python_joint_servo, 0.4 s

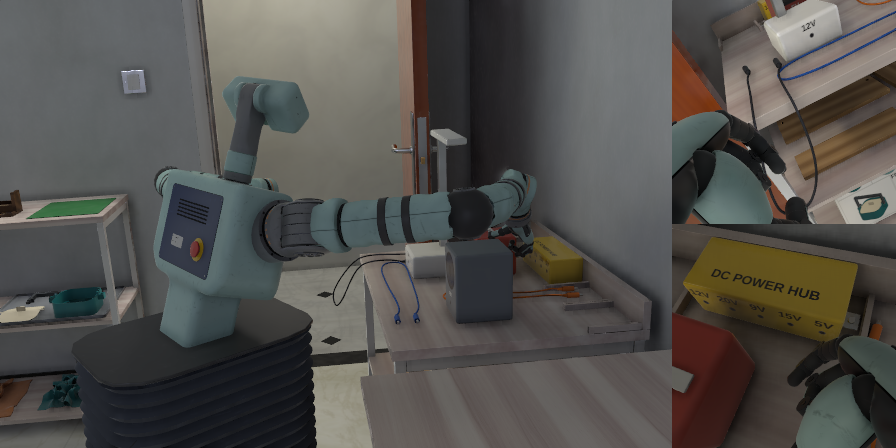R joints 91 84 -70 88 121 -66 101, 651 -299 90, 0 74 -67, 66 -50 -56, 38, tips 13 5 95, 13 74 96, 5 37 62. L joints 31 91 -17 141 94 -50 53, 413 185 40, -19 -32 -93, -87 50 0, 13, tips 14 -21 90, 15 -58 92, 5 -37 62. Torso joints 92. Base. Camera -559 -1241 574, 58 77 -26, 78 -62 -6
right.servo_j([1.596, 1.463, -1.229, 1.538, 2.119, -1.159, 1.756])
right.gripper.move(0.038)
right.move_thumb(0.013, 0.005, 0.095)
right.move_index(0.013, 0.074, 0.096)
right.move_middle(0.005, 0.037, 0.062)
left.servo_j([0.548, 1.595, -0.301, 2.463, 1.633, -0.873, 0.922])
left.gripper.move(0.013)
left.move_thumb(0.014, -0.021, 0.090)
left.move_index(0.015, -0.058, 0.092)
left.move_middle(0.005, -0.037, 0.062)
torso.move(0.092)
base.move(0.000, 0.000, 0.000)

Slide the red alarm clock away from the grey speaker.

right.servo_j([1.535, 1.331, -1.252, 1.482, 1.997, -1.051, 1.763])
right.gripper.move(0.037)
right.move_middle(0.005, 0.037, 0.063)
left.servo_j([0.546, 1.596, -0.300, 2.464, 1.633, -0.872, 0.921])
left.gripper.move(0.014)
left.move_thumb(0.014, -0.021, 0.091)
